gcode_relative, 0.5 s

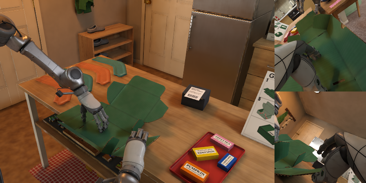R 577 -221 91, 74 37 -56, 50 25 83, 53, tips 13 16 134, 25 84 135, 7 84 135, -11 85 131. L 608 67 18, 1 -1 -100, -12 99 -1, 99, tips 9 6 134, 25 -108 136, 6 -109 135, -11 -109 131. Base. Camera 65 -634 700, 67 55 -50, 65 -76 3

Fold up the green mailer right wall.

T1 G91 G1 X8.1 Y46.1 Z44.5 A-1.4 B2.7 C8.7 S49.9
T1 M100 (thumb) 0.1 2.1 -0.4
T2 G91 G1 X-0.1 Y0.0 Z0.1 A0.0 B0.0 C0.0 S96.8
